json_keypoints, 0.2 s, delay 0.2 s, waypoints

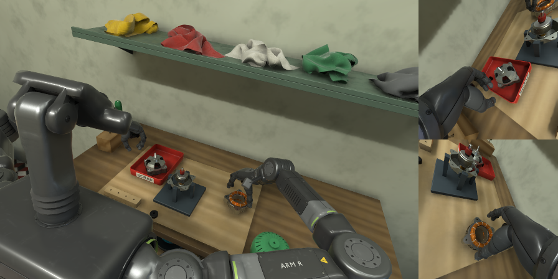R 507 -248 73, 0 0 -100, 57 82 0, 94, tips 15 -8 124, 24 102 126, 6 101 126, -10 40 66, -21 39 59. L 502 198 124, 0 0 -100, -82 57 0, 22, tips 15 -28 124, 24 -65 125, 6 -65 125, -10 -40 66, -22 -39 60. Base. Camera -126 -300 711, 79 24 -56, 36 -93 11
{"right": {"points": [506.9, -248.0, 193.1, 474.6, -295.1, 73.2, 539.6, -201.5, 73.1], "thumb": [15.1, -7.8, 124.3], "index": [24.0, 101.6, 125.5], "middle": [6.4, 100.7, 125.8], "ring": [-10.0, 40.2, 65.9], "little": [-21.2, 38.7, 59.3]}, "left": {"points": [501.6, 198.8, 244.4, 484.2, 210.6, 124.4, 519.0, 186.3, 124.5], "thumb": [14.8, -28.0, 124.2], "index": [24.1, -65.4, 125.3], "middle": [6.2, -65.3, 125.4], "ring": [-10.2, -39.9, 66.1], "little": [-21.6, -38.8, 59.7]}, "base": [0.0, 0.0, 0.000]}

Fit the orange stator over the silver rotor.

{"right": {"points": [506.5, -246.4, 192.9, 474.3, -293.5, 73.0, 539.1, -199.9, 72.9], "thumb": [15.1, -7.9, 124.9], "index": [24.0, 101.6, 125.6], "middle": [6.4, 100.9, 125.8], "ring": [-10.1, 41.1, 64.7], "little": [-20.6, 38.8, 58.5]}, "left": {"points": [501.4, 199.3, 244.1, 483.8, 211.7, 124.1, 519.5, 187.0, 124.2], "thumb": [15.2, -27.5, 123.9], "index": [24.3, -65.1, 125.1], "middle": [6.3, -65.9, 125.3], "ring": [-10.2, -40.0, 66.1], "little": [-21.2, -39.3, 59.3]}, "base": [0.8, -0.1, 0.000]}
